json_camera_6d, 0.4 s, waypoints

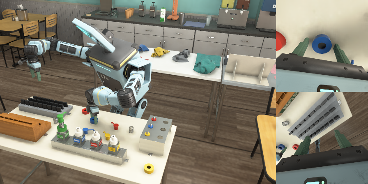R -729 -103 1778, -3 87 49, -74 -34 57, 75. L -310 193 1746, -2 87 49, 45 45 -78, 76. Base. Camera 1049, 3 -87 -49
{"right": {"position": [-0.729, -0.103, 1.778], "rotation": [-0.669, 0.345, -0.659, -0.743, -0.344, 0.575], "gripper": 0.075}, "left": {"position": [-0.310, 0.193, 1.746], "rotation": [0.895, -0.201, 0.398, 0.445, 0.446, -0.777], "gripper": 0.076}, "base": [0.000, 0.000, 0.000]}

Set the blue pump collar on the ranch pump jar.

{"right": {"position": [-0.729, -0.103, 1.778], "rotation": [-0.669, 0.345, -0.658, -0.743, -0.344, 0.575], "gripper": 0.075}, "left": {"position": [-0.310, 0.197, 1.749], "rotation": [0.895, -0.200, 0.398, 0.445, 0.446, -0.776], "gripper": 0.052}, "base": [0.000, 0.000, 0.000]}
